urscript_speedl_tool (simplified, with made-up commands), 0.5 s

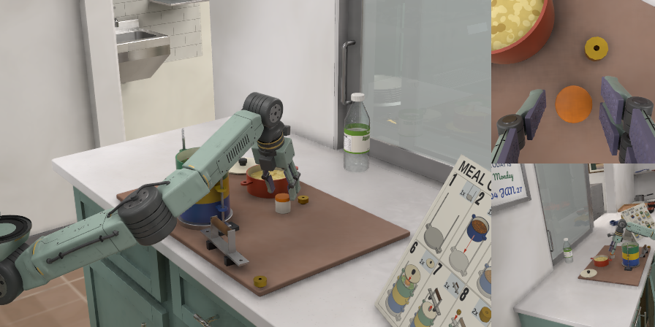R 67 710 1688, 18 92 35, 89 0 -46, 51. Base. Camera 1819, -1 36 93, 100 3 0

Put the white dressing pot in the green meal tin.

speedl(in_tool([-0.007, -0.001, 0.016, 0.00, 0.00, 0.00]), a=5)
rq_move(189)
set_base([0.000, 0.000, 0.000])
